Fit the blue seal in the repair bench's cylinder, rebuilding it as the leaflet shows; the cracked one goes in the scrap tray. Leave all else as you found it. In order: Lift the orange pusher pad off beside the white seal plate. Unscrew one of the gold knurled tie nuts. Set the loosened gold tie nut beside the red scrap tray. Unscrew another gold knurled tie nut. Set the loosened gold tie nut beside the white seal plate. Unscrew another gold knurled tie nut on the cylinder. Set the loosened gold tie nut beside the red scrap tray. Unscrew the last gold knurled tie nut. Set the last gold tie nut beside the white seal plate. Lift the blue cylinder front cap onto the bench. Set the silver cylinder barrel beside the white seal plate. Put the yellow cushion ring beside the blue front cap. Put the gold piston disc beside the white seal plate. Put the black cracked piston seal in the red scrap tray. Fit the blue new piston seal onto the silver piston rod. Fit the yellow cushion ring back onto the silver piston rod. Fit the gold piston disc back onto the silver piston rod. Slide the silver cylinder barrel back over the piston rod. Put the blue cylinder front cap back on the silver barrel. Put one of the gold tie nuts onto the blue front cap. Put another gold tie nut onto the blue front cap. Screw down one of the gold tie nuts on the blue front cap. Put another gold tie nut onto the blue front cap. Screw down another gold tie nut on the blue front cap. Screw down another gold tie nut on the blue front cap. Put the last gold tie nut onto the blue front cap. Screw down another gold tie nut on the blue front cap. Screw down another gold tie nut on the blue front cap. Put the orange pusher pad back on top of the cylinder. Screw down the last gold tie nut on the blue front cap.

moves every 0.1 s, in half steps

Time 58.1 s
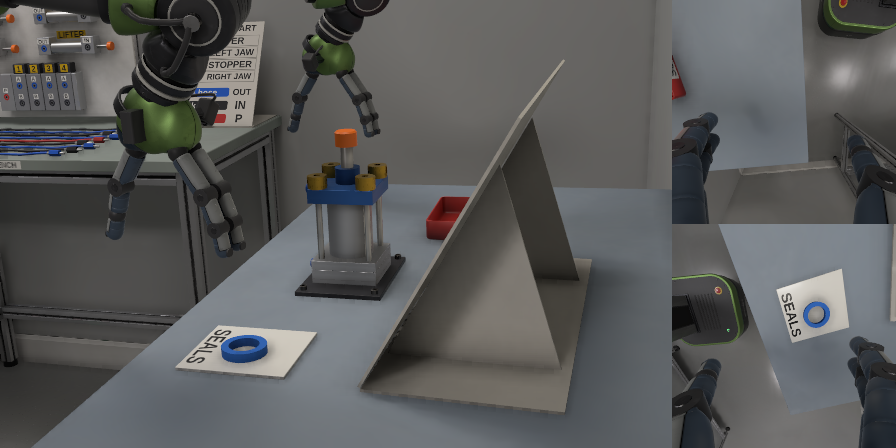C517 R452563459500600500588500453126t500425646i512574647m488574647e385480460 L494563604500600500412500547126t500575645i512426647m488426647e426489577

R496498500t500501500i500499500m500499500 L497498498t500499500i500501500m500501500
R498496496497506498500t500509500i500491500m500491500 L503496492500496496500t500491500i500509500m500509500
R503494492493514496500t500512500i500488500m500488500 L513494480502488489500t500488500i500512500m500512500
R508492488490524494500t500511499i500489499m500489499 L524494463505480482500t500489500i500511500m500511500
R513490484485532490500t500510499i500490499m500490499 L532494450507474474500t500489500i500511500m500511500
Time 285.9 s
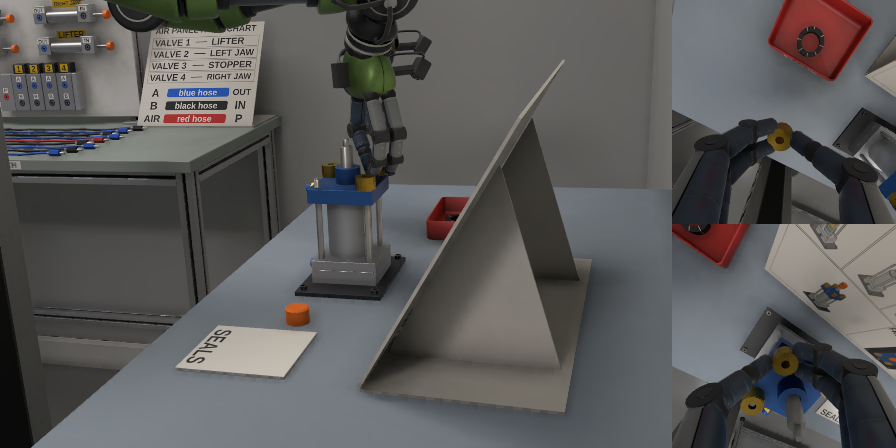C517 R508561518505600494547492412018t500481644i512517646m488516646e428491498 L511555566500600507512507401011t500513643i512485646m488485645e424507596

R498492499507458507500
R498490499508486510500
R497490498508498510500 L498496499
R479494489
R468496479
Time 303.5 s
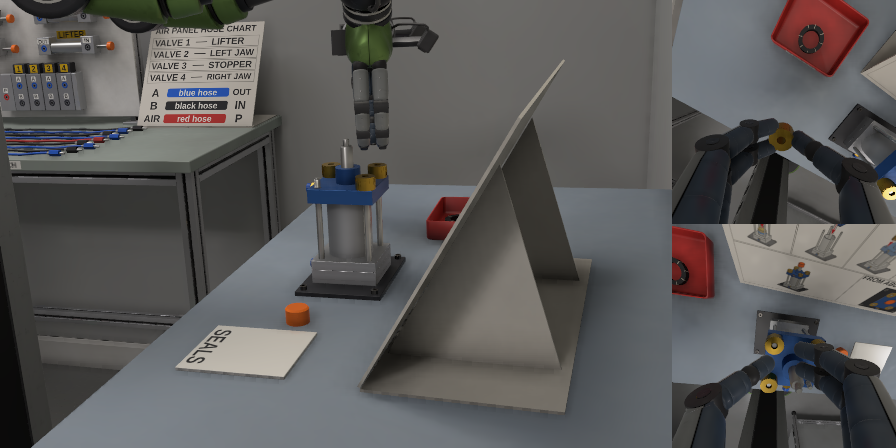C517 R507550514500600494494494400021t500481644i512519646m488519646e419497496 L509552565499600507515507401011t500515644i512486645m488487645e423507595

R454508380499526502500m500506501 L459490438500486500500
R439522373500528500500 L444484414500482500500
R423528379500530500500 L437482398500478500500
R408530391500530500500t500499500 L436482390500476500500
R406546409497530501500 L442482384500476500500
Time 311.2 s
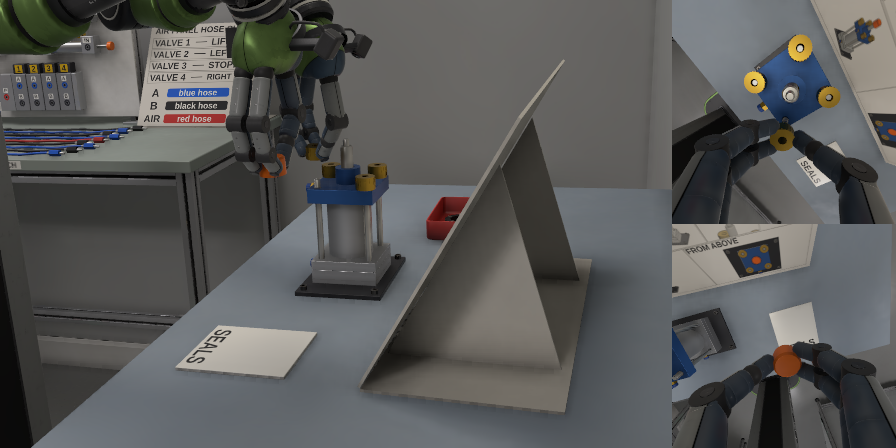C517 R480544465498600494455494411017t500484644i512517646m488518646e394506485 L490552507496600507555508417012t500515644i512487645m488487645e423505580

R495444482 Lt500476488
hold
hold
hold
hold
L499514502
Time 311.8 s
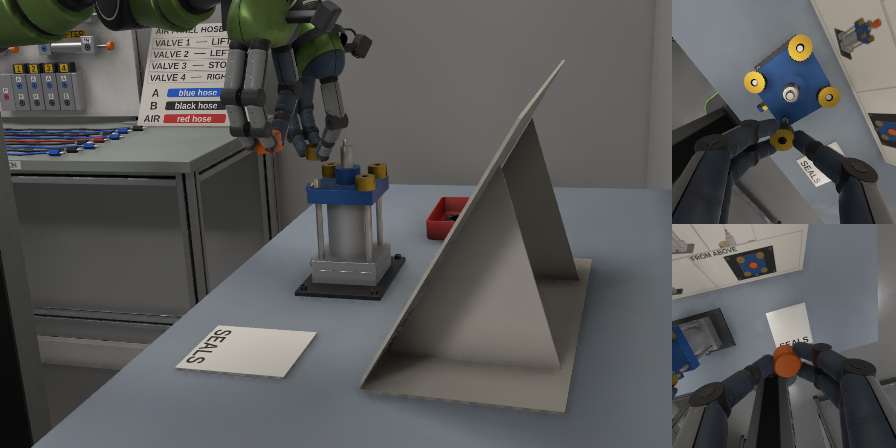C517 R479539463497600494456493411017t500484644i512517646m488518646e396505484 L490552507496600507555508417011t500515644i512487645m488487645e423505580

L499528502498500499500
L499534502
L499528502497500498500
L499522502
L498518503
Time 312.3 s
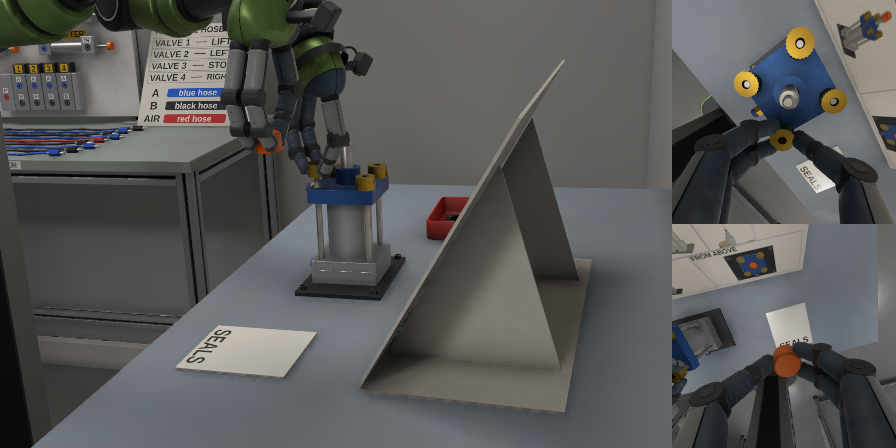C517 R479539463497600494456493411017t500484644i512517646m488518646e396505484 L490557507496600506555507417011t500515644i512487645m488487645e422505581

L498516503
L498516503500506500500
L497514501500538500500t500475487
R499498502 L497506501500576500500
L496502502500604500500i500522489m500521490
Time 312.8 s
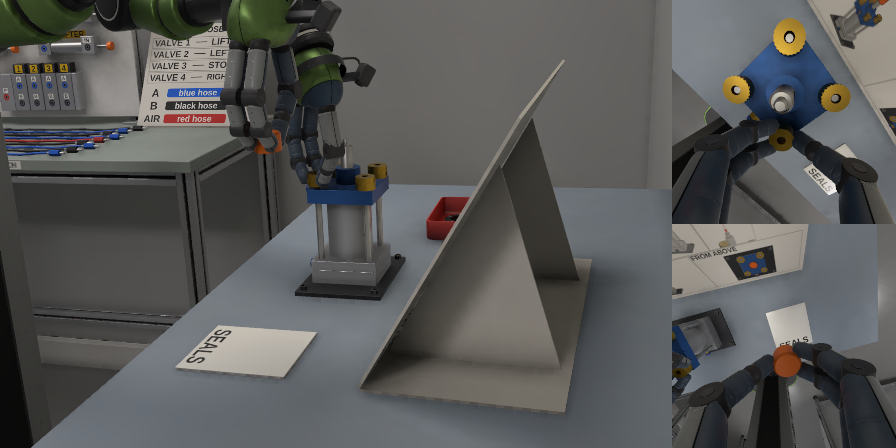C517 R479539463497600494456493411017t500484644i512517646m488518646e396505484 L489560507498600507539507408011t500515644i512486645m488487645e423505581

L496500502500610500500t500474486i500524488m500522489
L497500501499580502500t500473485m500523489
L497500501499544502500
hold
Lt500473485i500525487m500524488
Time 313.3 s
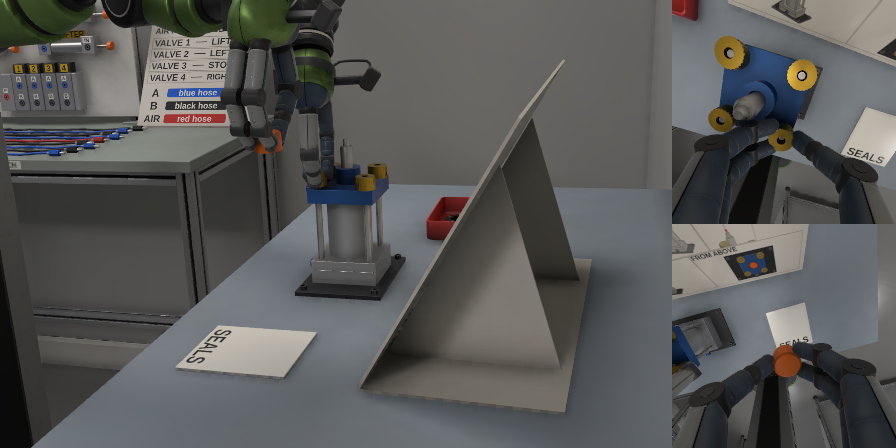C517 R479539463497600494456493411017t500484644i512517646m488518646e396505484 L489560507501600507489507401011t500514644i512486645m488487645e427504579

hold
hold
Lt500485494i500513495m500513495
Lt500501500i500501500m500501500
Lt500501500i500499500m500499500
Lt500502500i500498500m500498500
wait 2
L499500502
Li500501499
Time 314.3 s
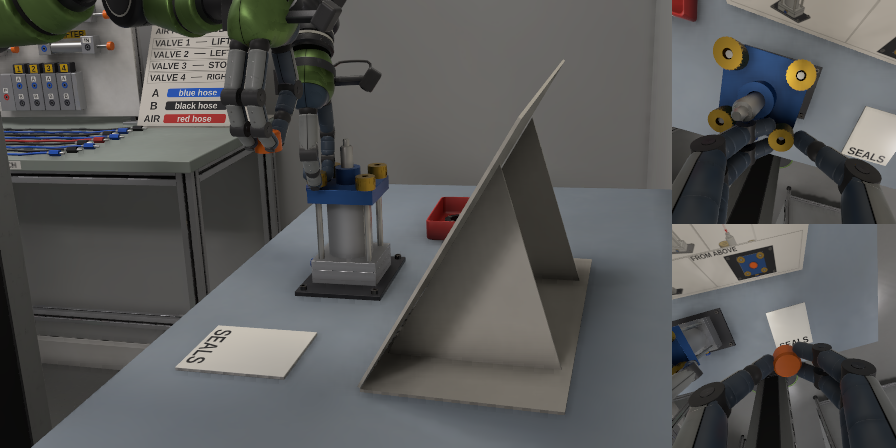C517 R479539463497600494456493411017t500484644i512517646m488518646e396505484 L489560507501600507489507401017t500517644i512483646m488483646e427504579

L499500502500480500500m500501499
Rt500527486i500473487 L501500503500446500500
L501500503500414500500
L501498503498396499500
L499496502497410498500
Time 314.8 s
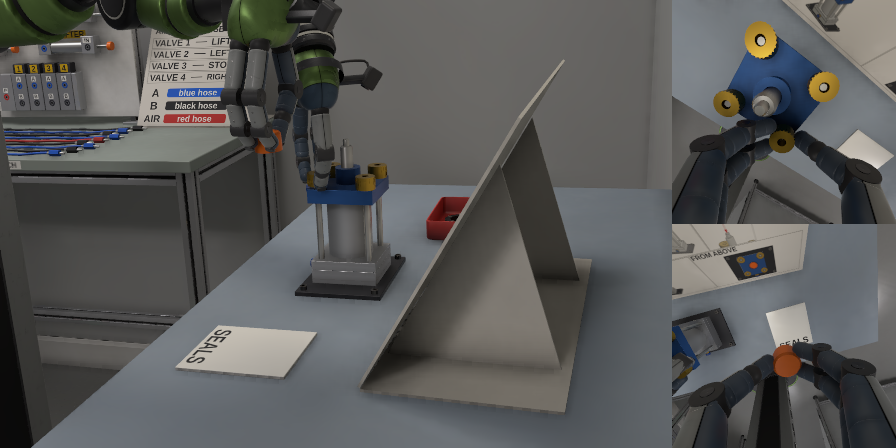C517 R479539463497600494456493411017t500484644i512517646m488518646e396505484 L490561507497600507529508405018t500518644i512484645m488484645e424505581

L499494502493444496500t500499499
L497492501492476495500t500498499m500502500
L496492502490494494500i500501500
L508492505
L527494513495500497500
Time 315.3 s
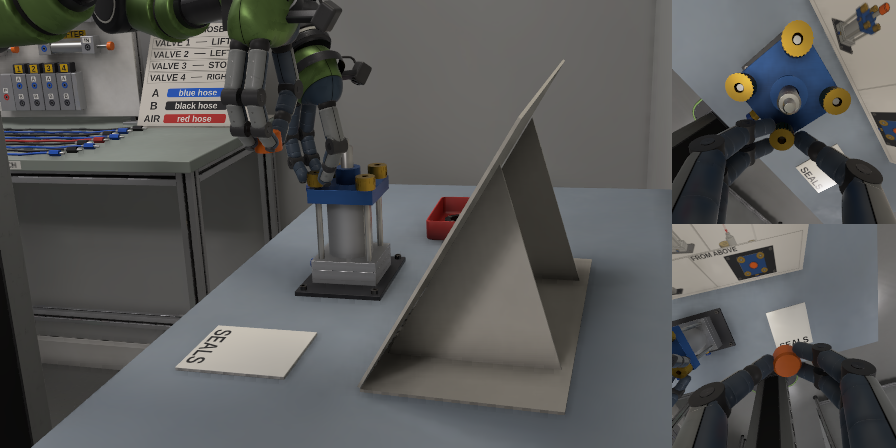C517 R479539463497600494456493411017t500484644i512517646m488518646e396505484 L490560507499600501551501414018t500518644i512483645m488483646e420506584

L528496523t500498499
L510498533t500498500
L485498524t500499500m500506498
L468500501t500500501i500499500m500505498
L457498486t500502501i500498501m500499500
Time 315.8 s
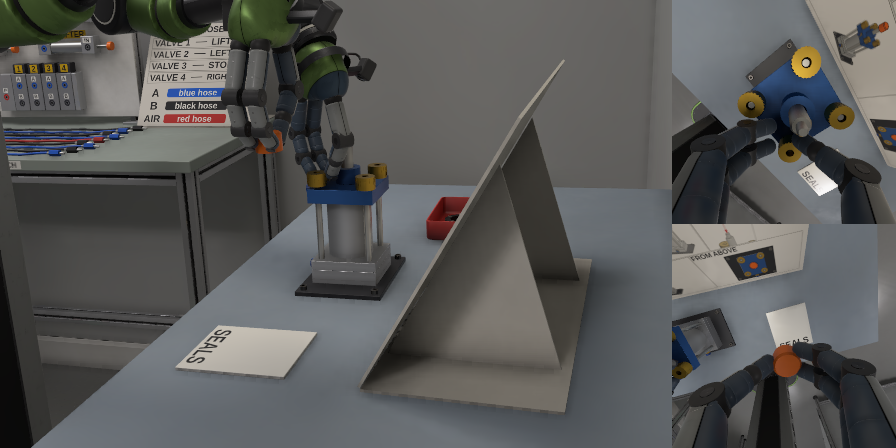C517 R479539463497600494456493411017t500484644i512517646m488518646e396505484 L492559511500600500552500414015t500517644i512484645m488485645e419507586

L439500487t500501501m500497501
L441502484t500498499
L466502468t500493498m500498501
L506500466t500490497
L541500481t500495499m500499500
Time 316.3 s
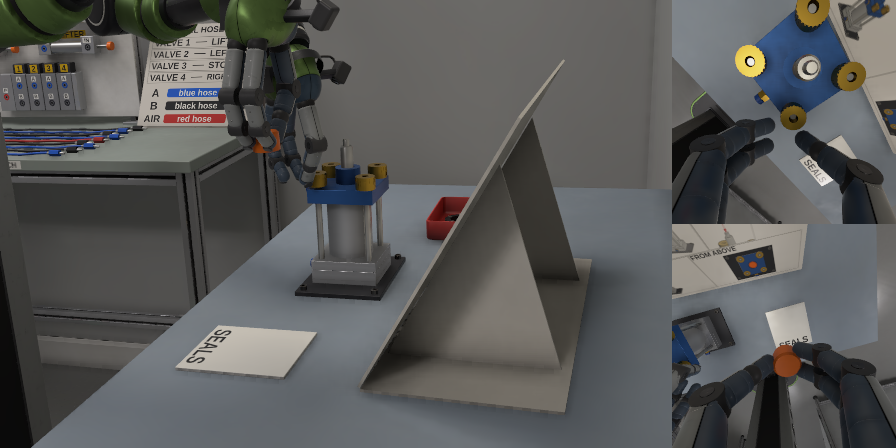C517 R478539463497600494455493411017t500484644i512517646m488518646e396505484 L484559505500600500552500414019t500519644i512483646m488483646e418507585

L557500508t500501500i500499500m500498500
L560500529t500503501i500501500
L539498539
L508498543m500502500
L481498530i500501500m500505500
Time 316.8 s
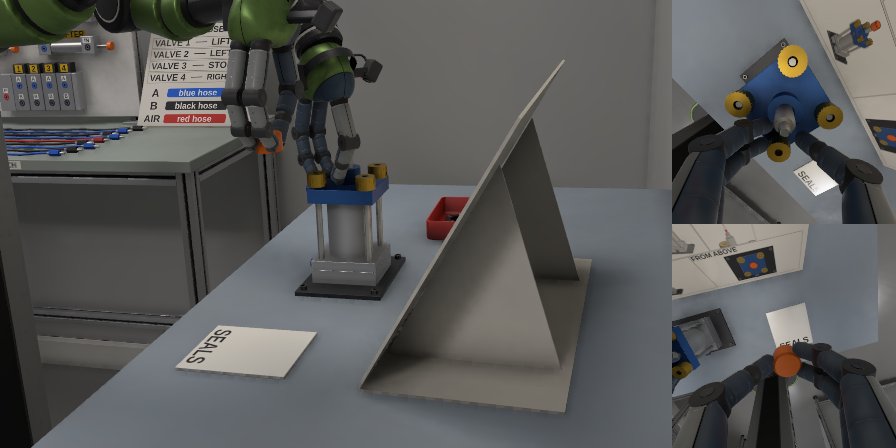C517 R479539463497600494456493411017t500484644i512517646m488518646e396505484 L493559510500600500552500414023t500520645i512481646m488479646e421506584

L465498503
L455498488t500501501i500499500m500501500
L444500488
L447502483m500499500
L469502466t500493498m500499500
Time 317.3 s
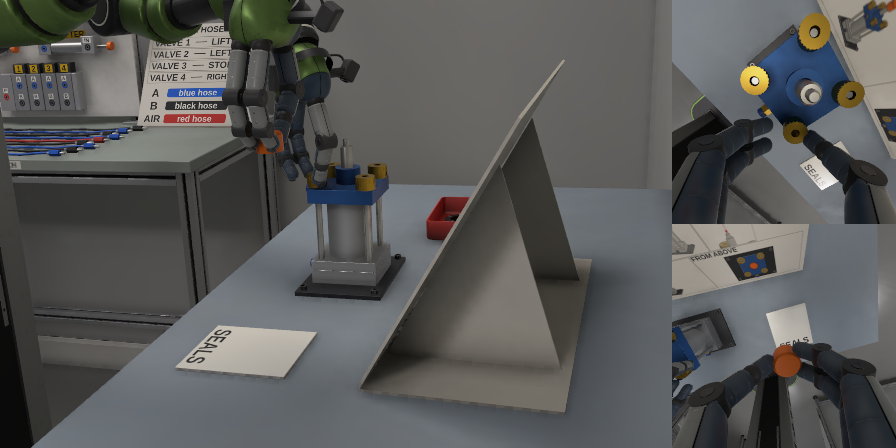C517 R480539463497600494456493411017t500484644i512517646m488518646e396505484 L485559509500600500552500414029t500527647i512480646m488481647e416507587

L507500464t500492498
L541498481
L556498510t500499500
L557500530t500501500
L537498538i500505499
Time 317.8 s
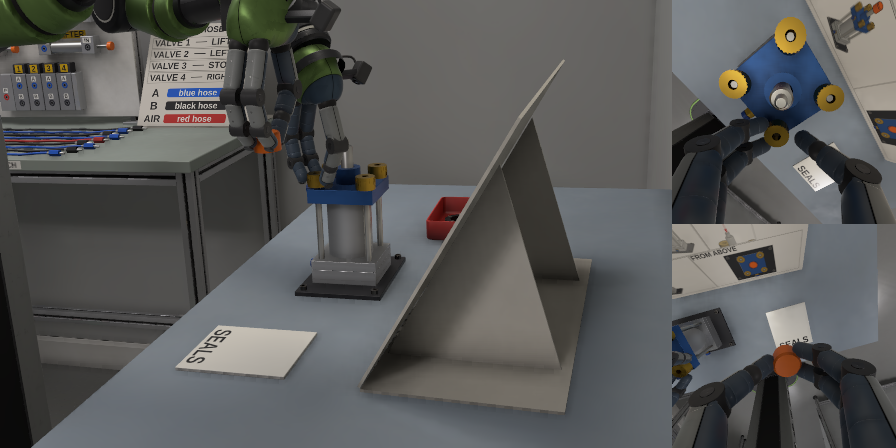C517 R479539463497600494456493411017t500484644i512517646m488518646e396505484 L491560506499600500552501414025t500520645i512478647m488478647e421506583

L507498545
L481498530t500501500i500501500m500505499
L466500504
L457498486m500501500
L444498488
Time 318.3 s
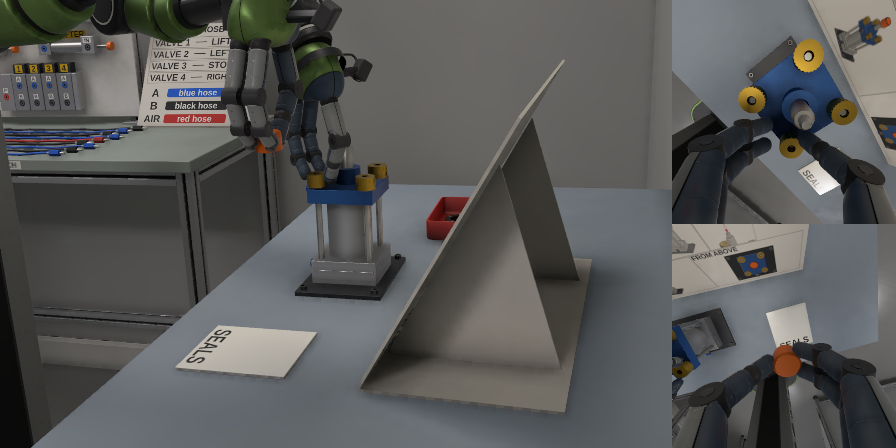C517 R479539463497600494456493411017t500484644i512517646m488518646e396505484 L490559510500600500552500414027t500524646i512480647m488480647e418507586

L447500483
L471502467t500493499
L507500464t500492499
L541498481t500497500
L557500508
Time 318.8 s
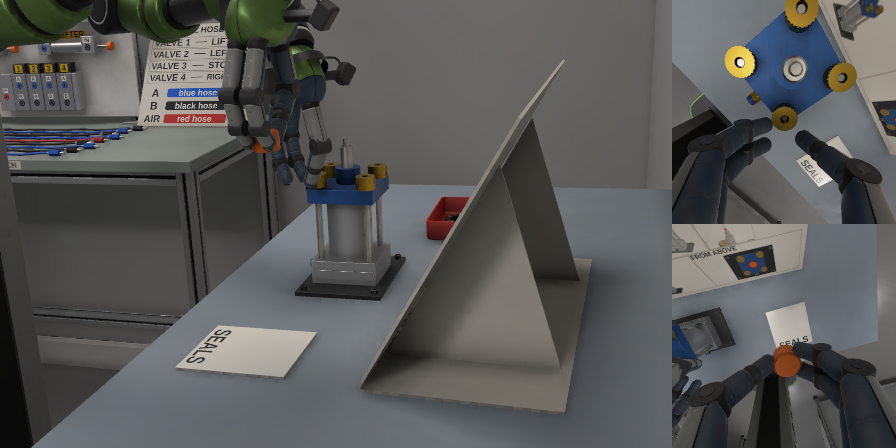C517 R479539463497600494456493411017t500484644i512517646m488518646e396505484 L486560504500600500551500414023t500520646i512480647m488480647e419506584

L557500530t500501500
L537498538
L507498545
L481498530
L466498504m500502499
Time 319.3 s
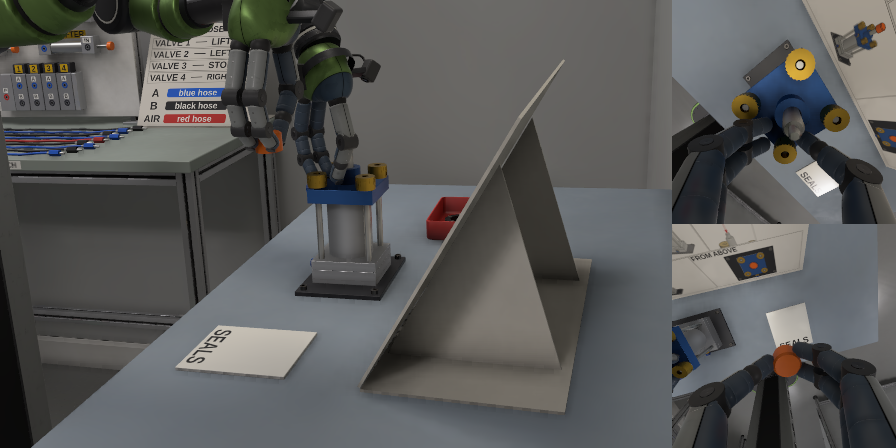C517 R479539463497600494456493411017t500484644i512517646m488518646e396505484 L492560511500600500552500414024t500521646i512480647m488479647e420507586

L457498486
L444498488
L447500483
L471502467t500493498
L507500464t500492498
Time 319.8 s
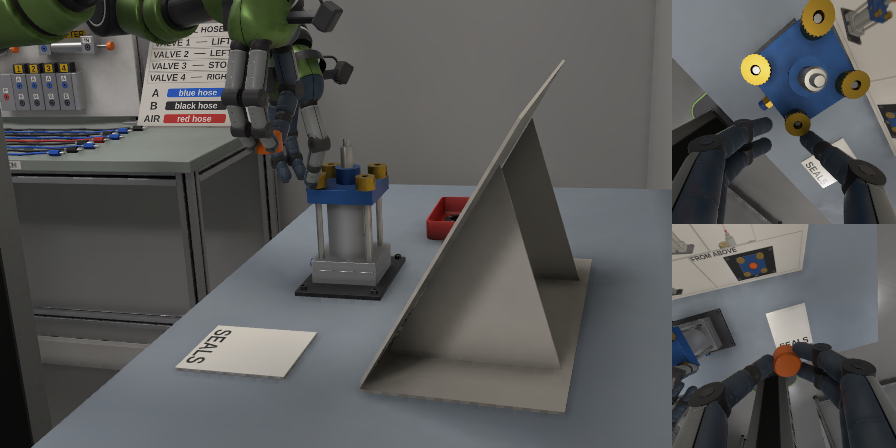C517 R479539463497600494456493411017t500484644i512517646m488518646e396505484 L484560508500600500552500414028t500525646i512480647m488480646e416507587

L541498481t500497499
L544500505t500500501
L529500518t500501501
L508498517t500501500
L497498512i500505499
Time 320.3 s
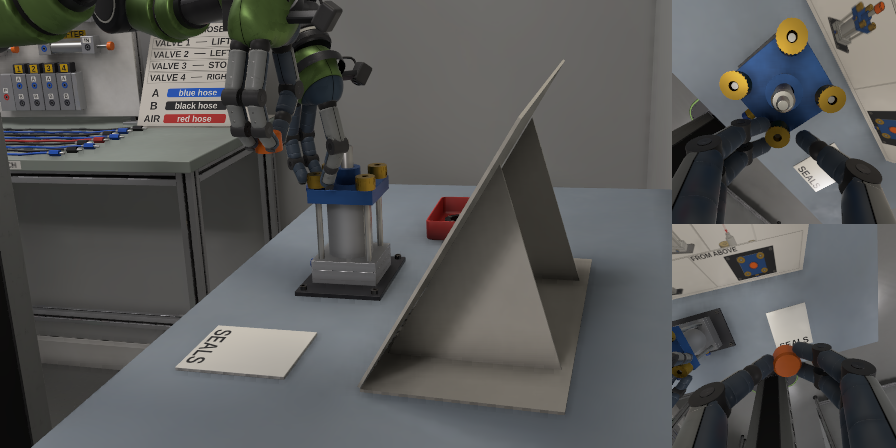C517 R479539463497600494456493411017t500484644i512517646m488518646e396505484 L490560506500600500552500414025t500521646i512478647m488480646e420506583

hold
Li500501500
Rt500526487i500473486m500475488
Li500499500
hold
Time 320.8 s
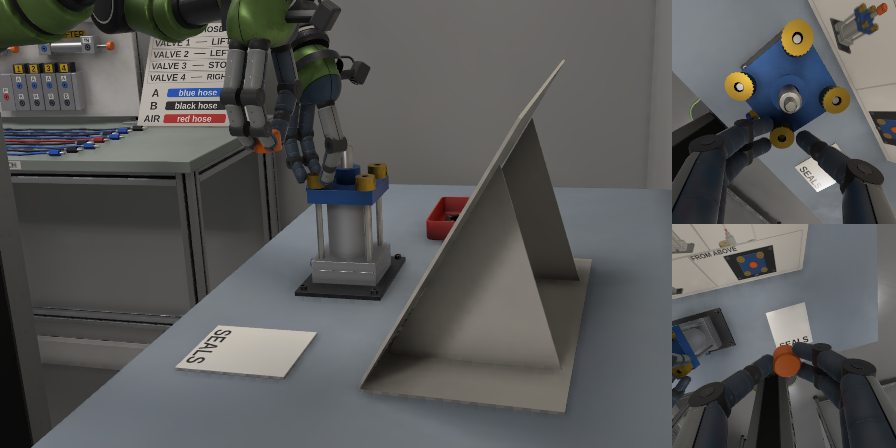C517 R479539463497600494456493411017t500483644i512517646m488518646e396505484 L489560507500600500552500414024t500521645i512481647m488480646e420506584

Rt500528486i500472486m500474488
Rt500529485 L508498505
L526498512
Rm500473487 L525498523
L507498533m500501500
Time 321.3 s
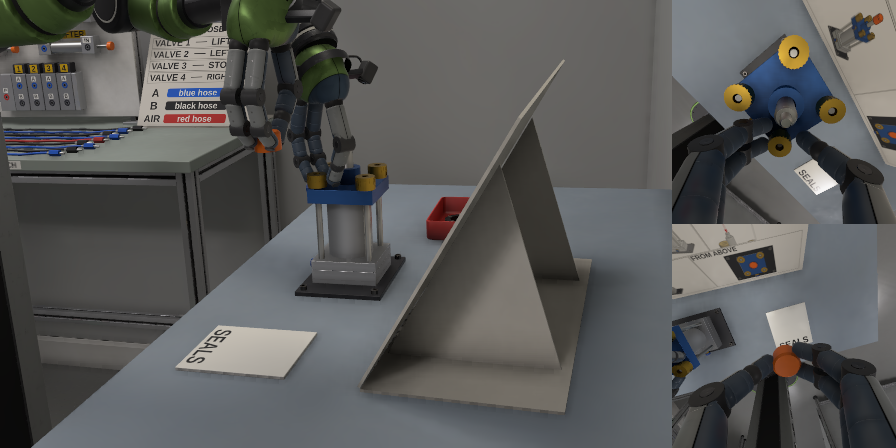C517 R479539463497600494456493411016t500483644i512517646m488518646e396505484 L492560509500600500552500414025t500521645i512480647m488478647e421506584

L482500524
L467500503
L457498486
L444498488
L447500483
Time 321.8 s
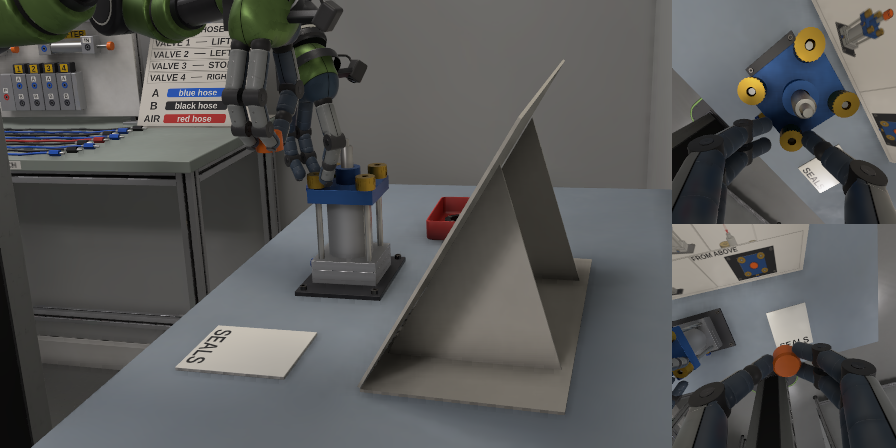C517 R480539463497600494456493411016t500483644i512517646m488517646e396505484 L488559509500600500552500414030t500527646i512480647m488480647e417507587

L471502467t500493499
L508500462t500492499
L541498481t500497499
L557498508
L557500530t500501500
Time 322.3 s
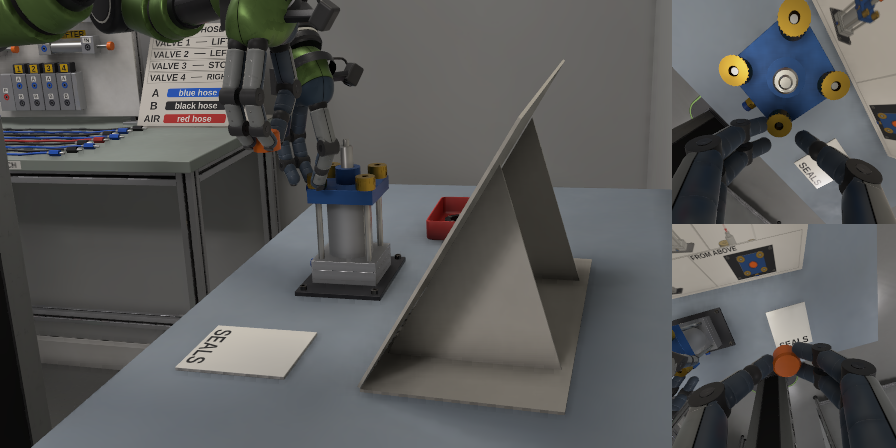C517 R479539463497600494456493411016t500483644i512517646m488517646e396505484 L489560505500600500552501414025t500520645i512476648m488480647e420506583

L537498538i500505499
L507498545
L481498530m500505499
L465500503
L457498486m500501500
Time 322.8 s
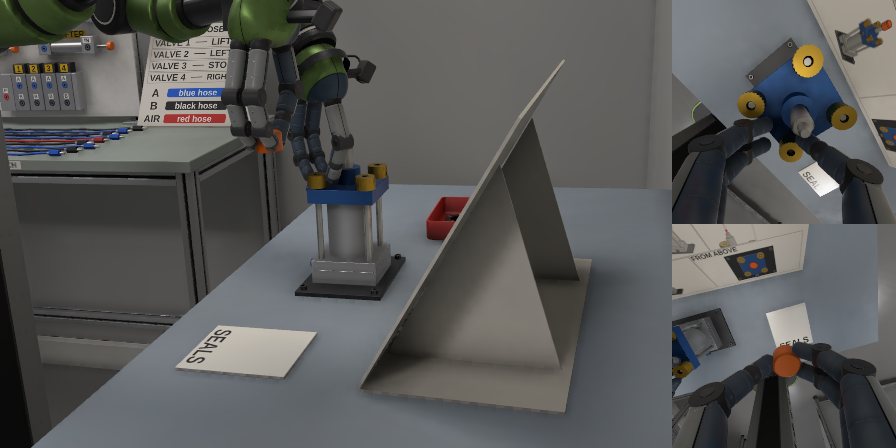C517 R479539463497600494456493411016t500483644i512517646m488517646e396505484 L491560511500600500552500414025t500521645i512480647m488480647e419507586

L444498488
L447500483
L471502467t500493499
L507500464t500492498
L541498481t500497499
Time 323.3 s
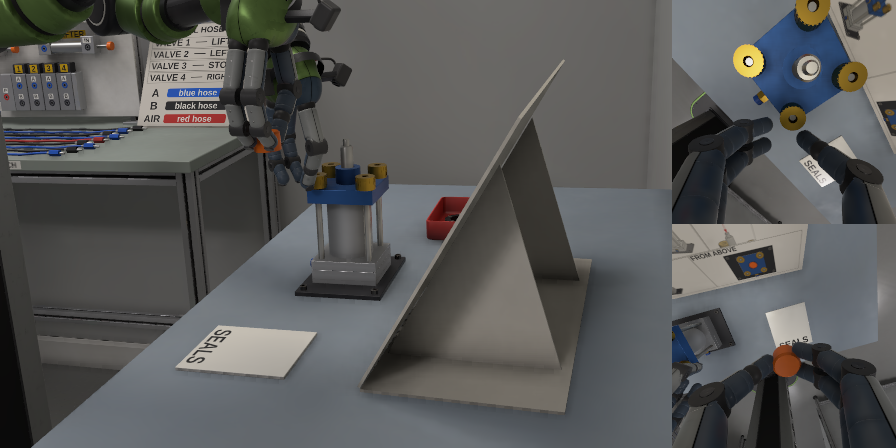C517 R479539463497600494456493411016t500483644i512517646m488517646e396505484 L484560506500600500552500414024t500522646i512480647m488480647e418507585

L556500510t500501500
L557500530
L539498539
L508498543
L481498530
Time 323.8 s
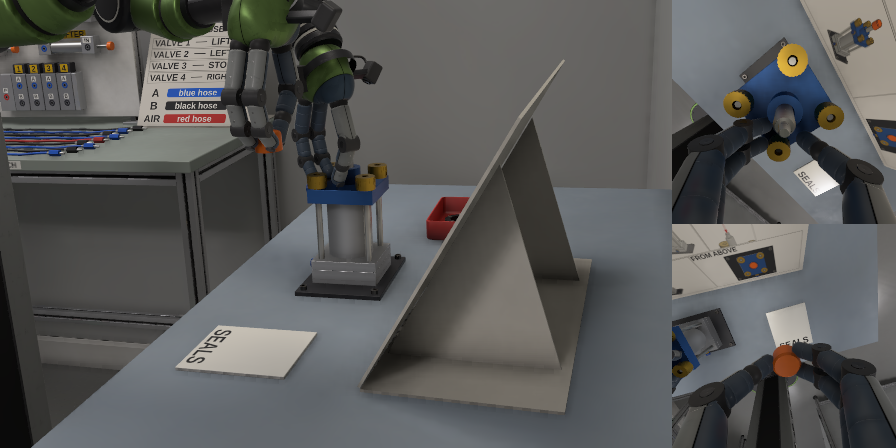C517 R479539463497600494456493411016t500483644i512517646m488517646e396505484 L493560510500600500552500414025t500521645i512480647m488478647e421506584

L465498503
L455498488
L444498488t500499500
L449500484t500496499
L471500467t500493499
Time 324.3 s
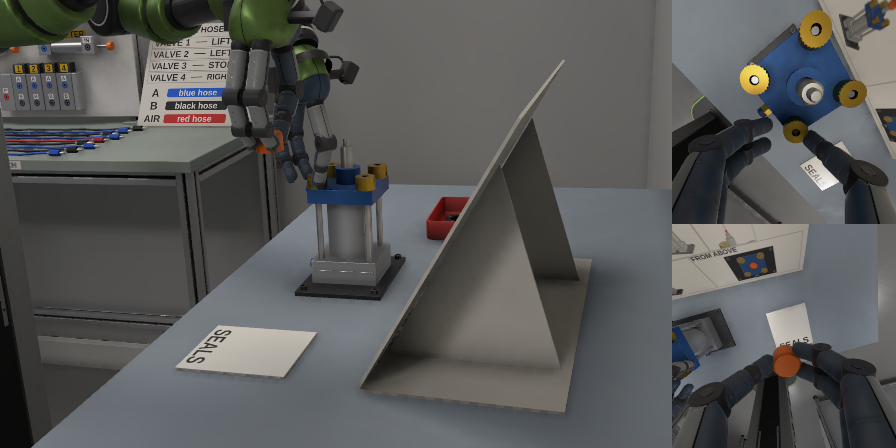C517 R480539463497600494456493411016t500483644i512517646m488517646e396505484 L485560509500600500552500414030t500527647i512480647m488480647e416507587

L508500465t500492498
L541498481t500497499
L555500507t500500499
L557500530t500501501
L537500538t500501501
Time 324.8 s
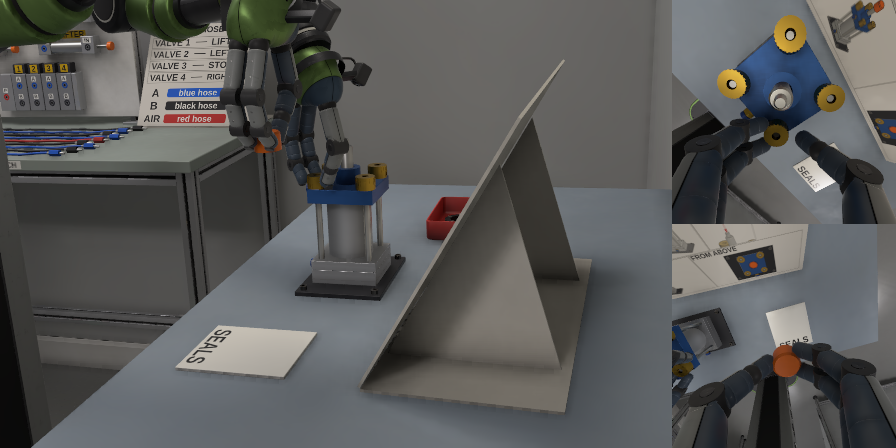C517 R479539463497600494456493411016t500483644i512517646m488517646e396505484 L491560506499600500552501414026t500520645i512478647m488478647e421506583

L507498545
L481498530
L466498504m500502499
L457498486
L444498488
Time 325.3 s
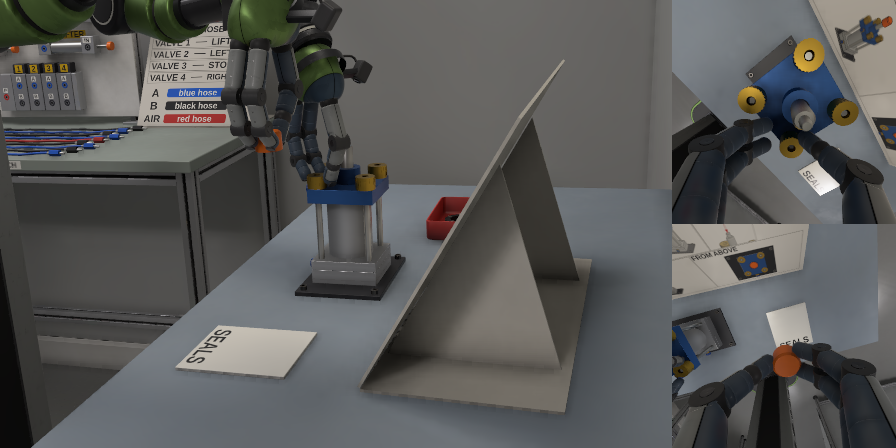C517 R479539463497600494456493411016t500483644i512517646m488517646e396505484 L490560510500600500552500414027t500524647i512480647m488480646e418507586

L447500483
L471500467t500493498
L507500464t500492497
L541498481t500497499
L557500508t500501500
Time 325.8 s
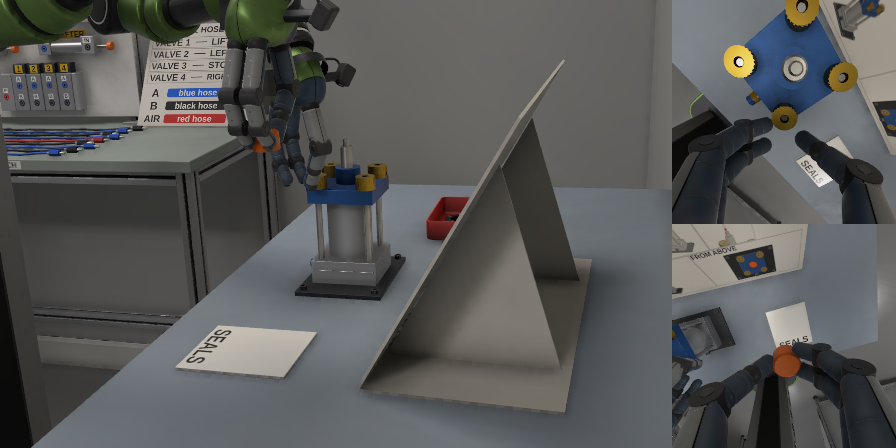C517 R479539463497600494456493411016t500483644i512517646m488517646e396505484 L485560505500600500552500414023t500520645i512480647m488480646e419506584

L557500530t500501501
L537500538
L507498545m500502500
L481498530m500505499
L466498504
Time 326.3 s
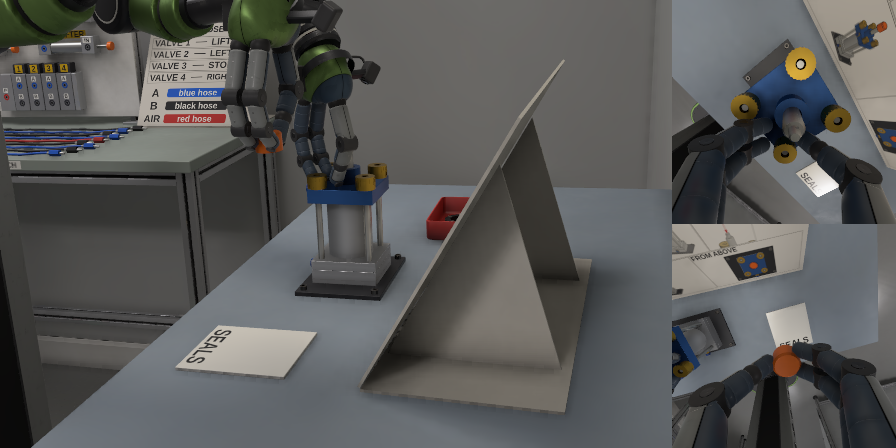C517 R479539463497600494456493411016t500483644i512517646m488517646e396505484 L492560511500600500552500414024t500521646i512480647m488479647e420507585

L457498486m500501500
L444498488
L447500483t500497499
L469502466t500493498
L507500464t500491498
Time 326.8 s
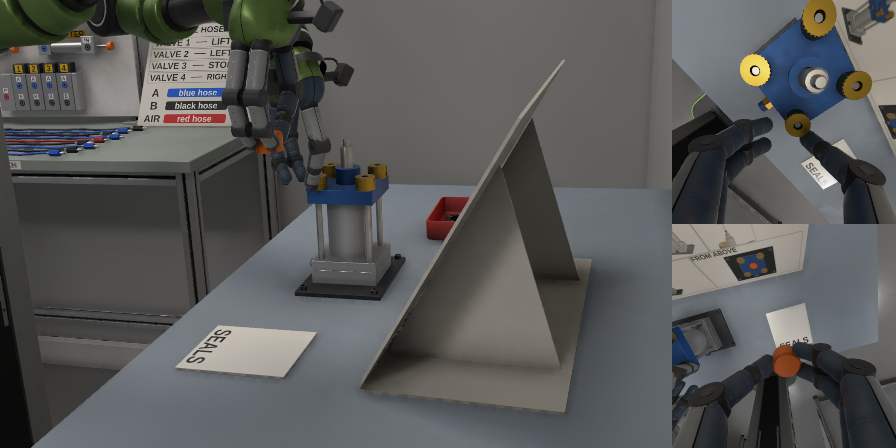C517 R479539463497600494456493411016t500483644i512517646m488517646e396505484 L484560507500600500552500414026t500523646i512480647m488480647e416507587

L539498480t500497499
L544500505t500501500
L529498518t500501500i500501500
L510498518t500501500i500505499
L497498512i500505499
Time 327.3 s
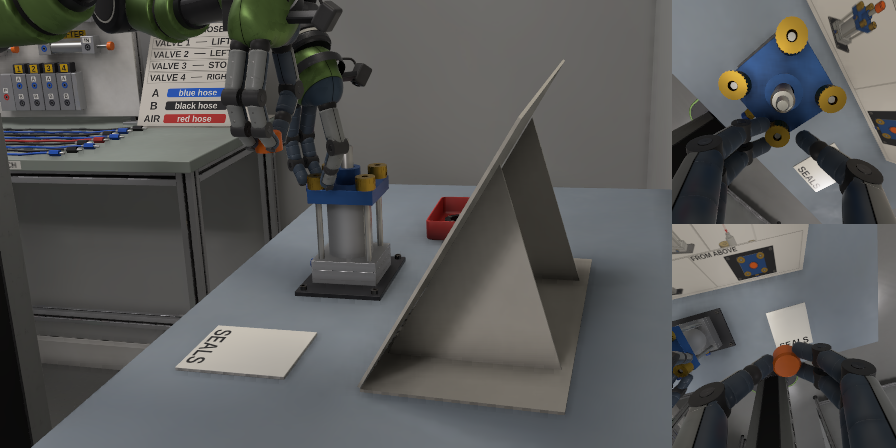C517 R479539463497600494456493411016t500483644i512517646m488517646e396505484 L490560506500600500552500414024t500521645i512479647m488480647e420506583

Li500502499
hold
hold
Li500499500
hold
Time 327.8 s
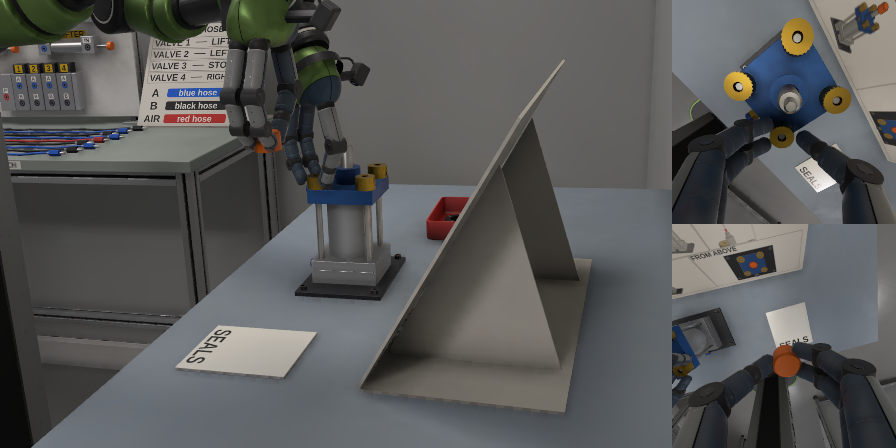C517 R479539463497600494456493411016t500483644i512517646m488517646e396505484 L489560507500600500552500414024t500521645i512481646m488480647e420506584

hold
L499500502503500502500
L497502501507500504500
L498502499508500505500
L498502499508500505500
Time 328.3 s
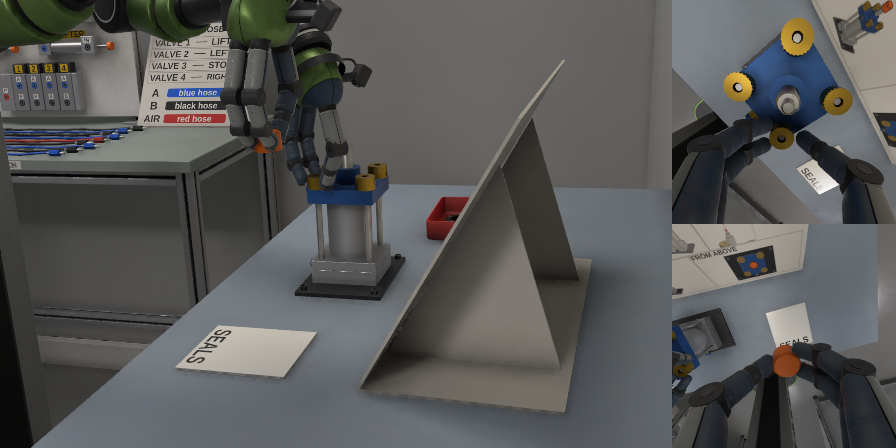C517 R479539463497600494456493411016t500483644i512517646m488517646e396505484 L489561507498600503551504414024t500521645i512480646m488480647e421506583

L500500500507496504500
L499500502503492502500
L498500503502492501500
L498500503500494500500
hold
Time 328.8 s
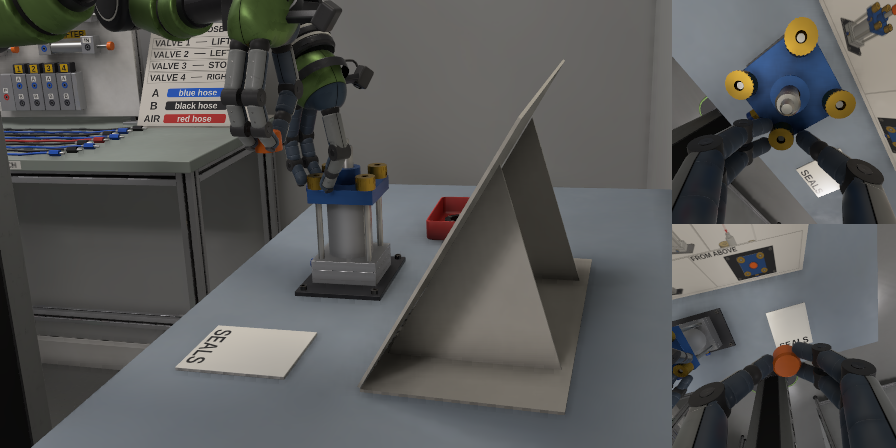C517 R479539463497600494456493411016t500483644i512517646m488517646e396505484 L490561507496600506555507417024t500521645i512480646m488480647e422505581

Lt500496500i500504500m500504500
Lm500505500
Lt500496500i500504500m500505500
Lt500497499i500502499m500502499
Lt500486494i500510496m500510496
Lt500475487i500518492m500519491
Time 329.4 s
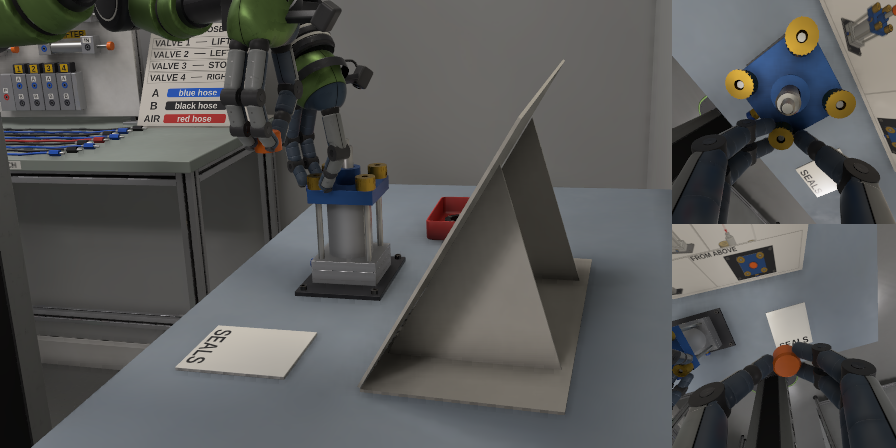C517 R479539463497600494456493411016t500483644i512517646m488517646e396505484 L489561507496600506555507417017t500518645i512483646m488485646e422505581

Lt500469482i500524489m500524488
Lt500467480i500526487m500524487
Lt500468481i500527487m500522489
Lt500469481
hold
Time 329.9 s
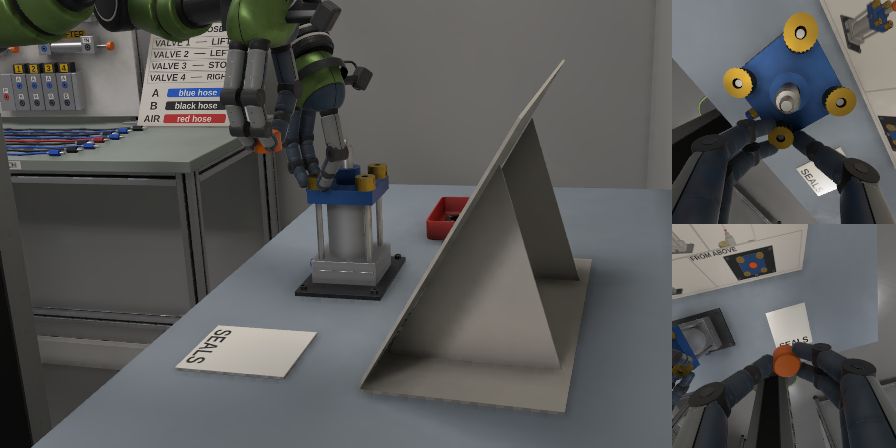C517 R479539463497600494456493411016t500483644i512517646m488517646e396505484 L489561507496600505554507416013t500516644i512484646m488488645e422505581

hold
L502496504503504499500
L500496504503536499500
L500496504501572498500
L498496503501600498500
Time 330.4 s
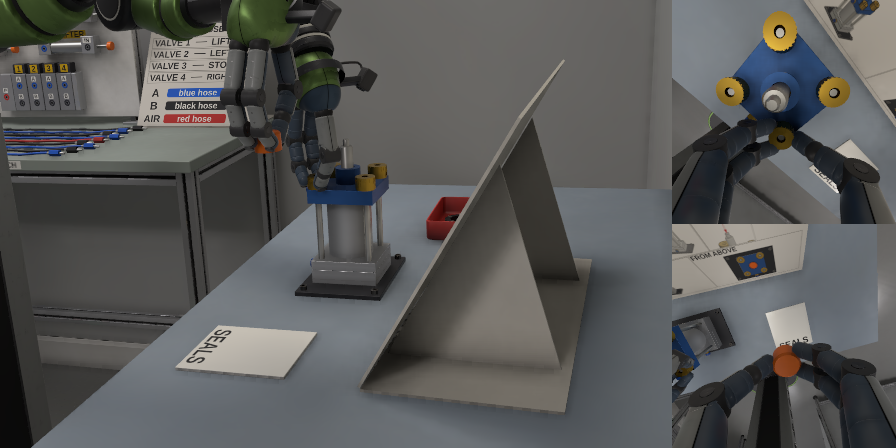C517 R479539463497600494456493411016t500483644i512517646m488517646e396505484 L489561507497600507532507405011t500515643i512484645m488489644e423505581

L498496503500608500500t500477488i500520491m500516493
L499496502498580499500t500492497i500507498m500506498
L502496501497544501500t500501500i500499500m500499500
Lt500502500i500499500m500498500
Lt500502500i500499500m500497500
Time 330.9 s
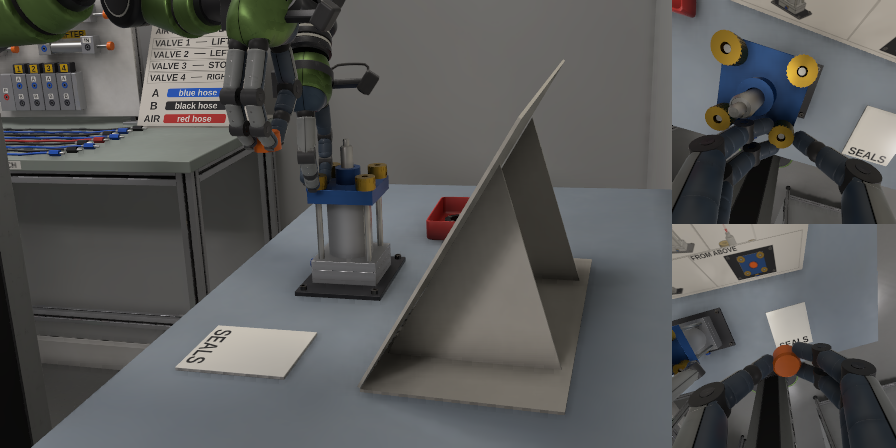C517 R479539463497600494456493411016t500483644i512517646m488517646e396505484 L488561507500600507489507401016t500517643i512481646m488488645e427504579

L504496500
hold
Li500501499
L503494502
L503484502m500499500
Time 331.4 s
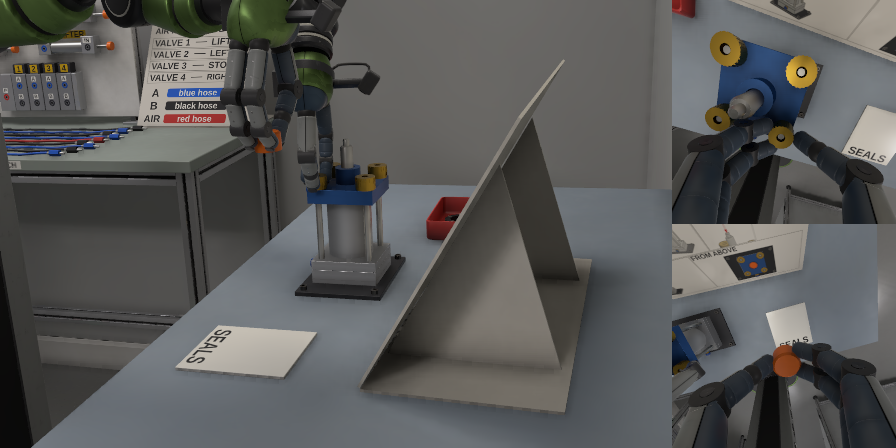C517 R479539463497600494456493411016t500483644i512517646m488517646e396505484 L489561507500600507489507401017t500518643i512481646m488487645e427504579

L503472502
L502462501m500499500
L502460504t500505500i500496500m500494500
L503458518t500515502i500486501m500483501
R498498506 L506458539t500522502i500480501m500477501
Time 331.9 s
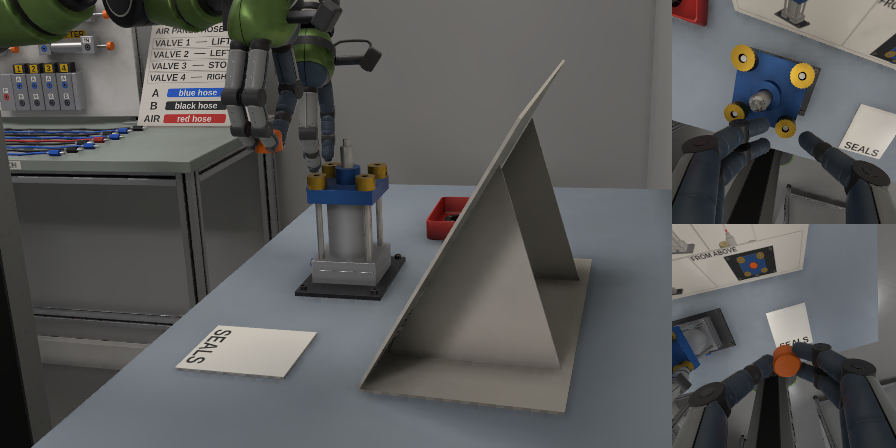C517 R479539463497600494456493411016t500483644i512517646m488517646e396505484 L490554508500600507489507401036t500527644i512474646m488475646e427504579

R507498526 L512466574498500499500
R517498551 L519476603497500501500i500490500m500489500
R531498582499500502500 L528486623497500501500
R539498601 L534488629497500501500
R545498615 L542490627497500501500
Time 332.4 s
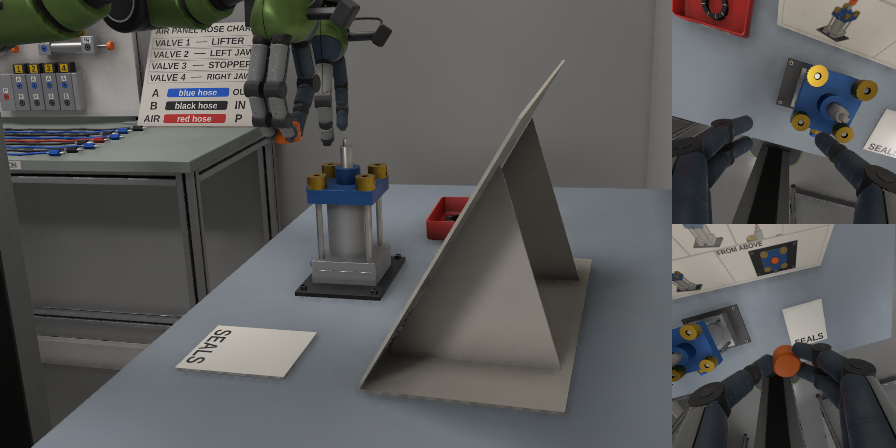C517 R485539477496600493456492411016t500483644i512517646m488517646e398505486 L495549530500600504489504401063t500541645i512461646m488461646e423506588

R546500617499500502500 L548490621497500501500
R545500619 L558490616497500501500
R545500619 L566490612497500501500
R544498616500500500500 L570490605497500501500
R543498611 L572490599497502501500
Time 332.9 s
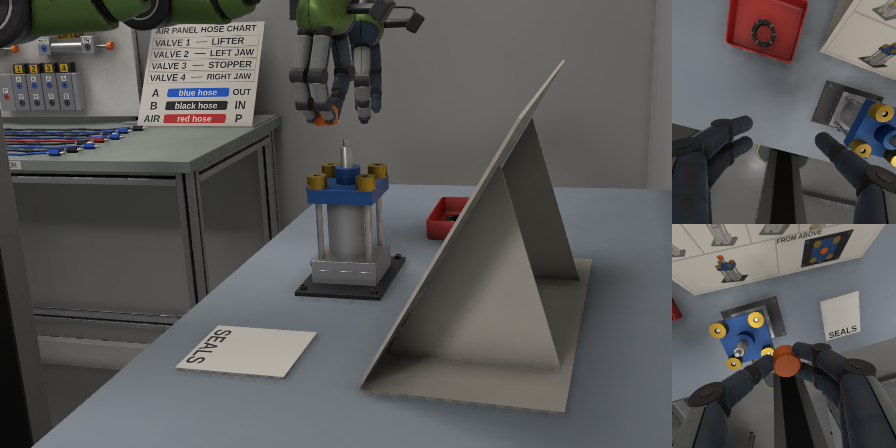C517 R495539502495600492456491411016t500483644i512517646m488517646e405503492 L509547554500600501489501401063t500541645i512460646m488461646e427506593

R536498595 L562492585
R526498574500500500500 L549494565498500499500
R514498545 L527494539
R503498521 L511496516
hold
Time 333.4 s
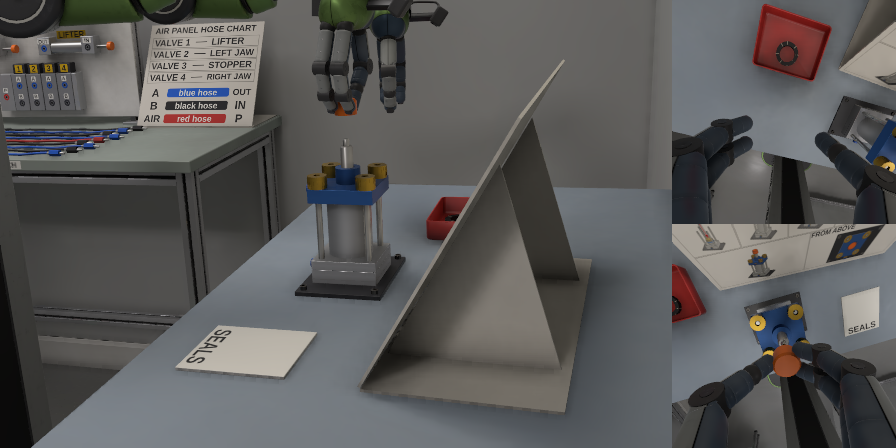C517 R500539514494599492456490411016t500483644i512517646m488517646e411501496 L517546565500600500489500401063t500541645i512460646m488461646e434504595

L498498499
hold
hold
hold
hold
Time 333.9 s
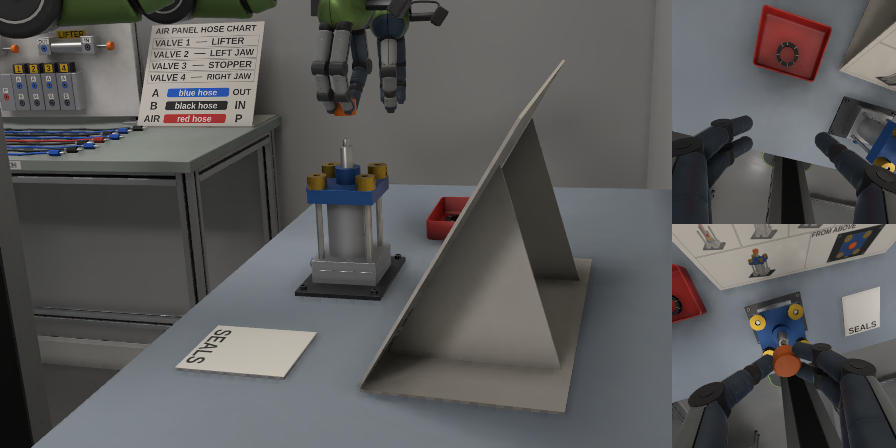C517 R500539514494600492456490411016t500483644i512517646m488517646e410501496 L517547565500600500489500401063t500541645i512460646m488461646e434504595

R498500496
L497498498
hold
hold
hold
hold
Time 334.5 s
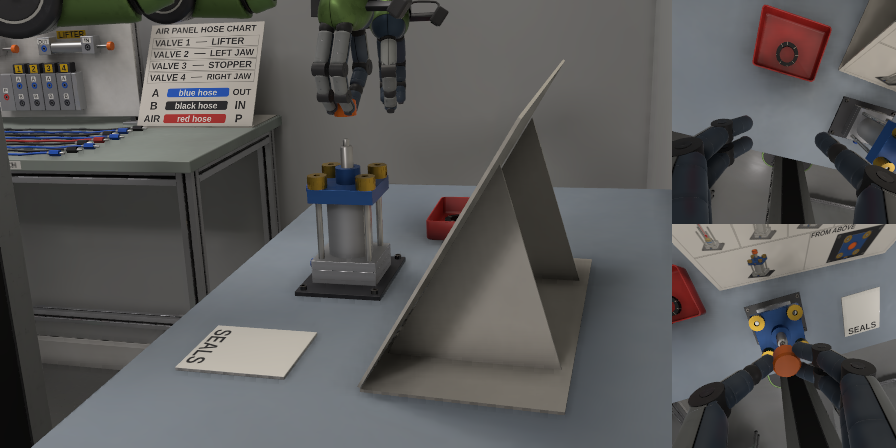C517 R500539513494600492456490411016t500483644i512517646m488517646e410501496 L517547565500600500489500401063t500541645i512460646m488461646e434504595

R497518501
R497538501502500501500
R496546500
R497538498504500500500
R497528498503500499500
